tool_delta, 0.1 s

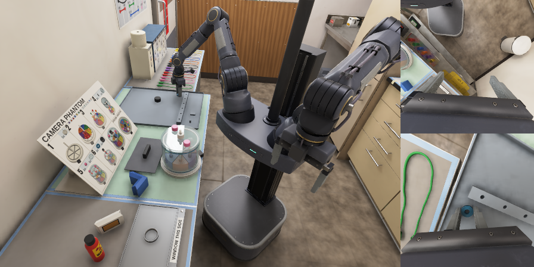R -108 741 1301, 0 100 0, 40 0 -92, 29. L 262 450 399, 0 100 0, 64 0 -77, 110. Base. Camera 758, 2 63 77, 100 -4 0

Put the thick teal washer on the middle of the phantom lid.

R500500489500500500472 L500500500
